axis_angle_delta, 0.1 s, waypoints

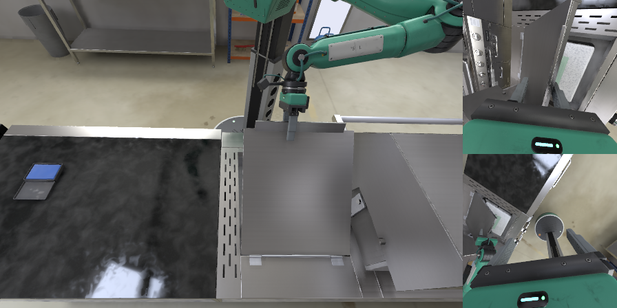R 543 91 1520, 0 0 -100, 0 -100 0, 110. L 456 505 1139, 40 40 -82, -58 -58 -57, 49. Camera 886 671 1623, -43 -39 -82, -71 71 3

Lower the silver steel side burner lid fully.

right position: 0.0 0.0 0.0; rotation: 0.56 -0.83 0.04 0.1
left position: -1.1 -1.1 -2.6; rotation: -0.83 0.56 0.04 1.3; gripper: 4.8
